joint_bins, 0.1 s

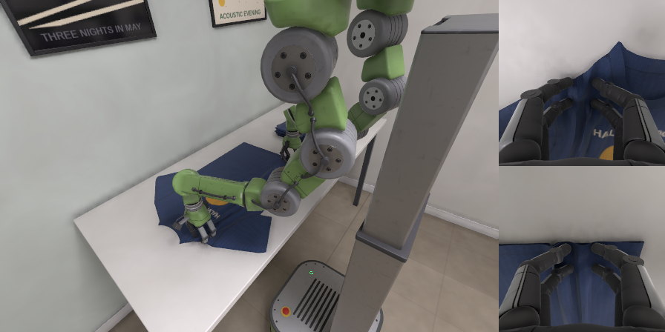R joints 18 -23 43 69 146 108 -52, 397 -298 17, 0 0 -100, -100 1 0, 30, tips 18 -23 147, 18 22 147, -18 23 147, -18 -22 147. L joints 18 -22 43 68 146 107 -53, 398 301 16, 0 0 -100, 100 -1 0, 28, tips 18 23 147, 18 -21 147, -18 -22 146, -18 23 147. Torso joints 824. Base. Camera -136 570 694, 57 -59 -57, -75 -65 -8

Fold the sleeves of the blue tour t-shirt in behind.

128 128 128 128 128 128 128 21 128 135 125 128 118 124 128 118 124 128 138 124 128 128 128 128 128 128 128 14 128 122 125 128 136 125 128 137 124 128 119 124 128 128 128 128
